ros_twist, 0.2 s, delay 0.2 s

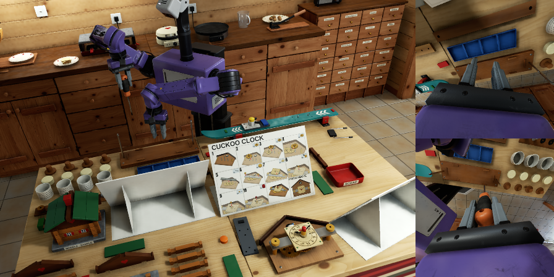R 413 -81 426, -1 0 -100, 93 -38 -1, 33. L 413 78 210, -1 0 -100, 40 -91 -1, 34. Base. Camera 1332 1044 1078, -66 -50 -57, -57 82 -6

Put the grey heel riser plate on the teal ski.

right_twist: {linear: {x: -0.003, y: -0.003, z: 0.001}, angular: {x: 0.00, y: 0.00, z: 0.00}}
right_gripper: {position: 0.000}
left_twist: {linear: {x: -0.001, y: -0.003, z: 0.002}, angular: {x: 0.00, y: 0.00, z: 0.00}}
left_gripper: {position: 0.034}
cmd_vel: {linear: {x: -0.004, y: 0.000}, angular: {z: -0.01}}
